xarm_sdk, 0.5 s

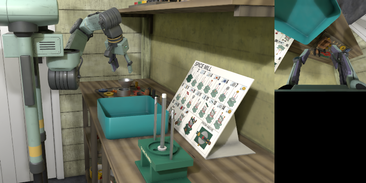R 481 50 233, 29 40 -87, -71 70 8, 67. Base. Camera 194 -1147 448, 28 93 -25, 96 -28 1
arm.set_servo_cartesian([481.3, 50.2, 233.1, 174.6, 29.2, -137.6])
arm.set_gripper_position(472)
base.move(0.0, 0.0, 0.0)

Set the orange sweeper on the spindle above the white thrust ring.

arm.set_servo_cartesian([498.8, 174.2, 204.3, 174.1, 29.5, -124.3])
